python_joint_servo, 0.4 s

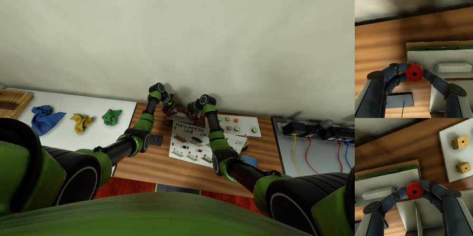R joints -12 16 75 36 -75 112, 573 -53 108, -1 -1 -100, -25 -97 1, 26, tips 0 -22 145, 12 20 146, -12 20 146. L joints -4 25 62 39 -95 79, 596 116 106, 0 0 -100, -26 -96 0, 25, tips 0 25 144, 12 -19 146, -12 -17 146. Torso joints 829. Base. Camera 100 8 956, 47 5 -88, 10 -99 0
right.servo_j([-0.207, 0.284, 1.315, 0.635, -1.308, 1.957])
right.gripper.move(0.026)
right.move_thumb(0.000, -0.022, 0.145)
right.move_index(0.012, 0.020, 0.146)
right.move_middle(-0.012, 0.020, 0.146)
left.servo_j([-0.073, 0.436, 1.083, 0.680, -1.651, 1.385])
left.gripper.move(0.025)
left.move_thumb(0.000, 0.025, 0.144)
left.move_index(0.012, -0.019, 0.146)
left.move_middle(-0.012, -0.017, 0.146)
torso.move(0.829)
base.move(0.000, 0.000, 0.000)

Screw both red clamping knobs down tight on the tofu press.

right.servo_j([-0.222, 0.242, 1.375, 0.565, -1.183, 2.166])
right.gripper.move(0.010)
right.move_thumb(0.000, 0.002, 0.135)
right.move_index(0.012, 0.002, 0.140)
right.move_middle(-0.012, 0.001, 0.139)
left.servo_j([-0.078, 0.487, 1.003, 0.647, -1.768, 1.188])
left.gripper.move(0.010)
left.move_thumb(0.000, 0.004, 0.136)
left.move_index(0.012, 0.001, 0.138)
left.move_middle(-0.012, -0.001, 0.140)
